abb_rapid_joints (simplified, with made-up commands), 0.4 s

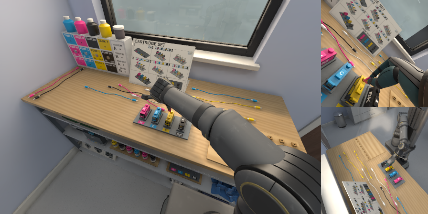R joints -33 9 19 96 -42 58 73, 420 297 125, 5 -1 -100, 100 -8 5, 0, tips 12 33 105, 14 44 105, 5 38 53. Torso joints 380. Base. Camera 15 188 553, 65 25 -72, 36 -93 0
MoveAbsJ [-33.1,9.0,18.7,96.2,-42.3,57.7,73.1], v10, fine, tool0;
g_MoveTo 0.0;
Set_thumb [12.5,32.6,104.6];
Set_index [13.8,44.4,105.4];
Set_middle [5.2,37.8,53.1];
Set_torso [379.5];
Set_base [0.0,0.0,0.0];

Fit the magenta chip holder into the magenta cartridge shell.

MoveAbsJ [-48.2,28.6,22.2,72.8,-51.5,72.0,83.9], v300, fine, tool0;
Set_thumb [13.5,41.6,101.8];
Set_index [14.9,35.6,102.0];
Set_middle [5.2,37.9,53.0];
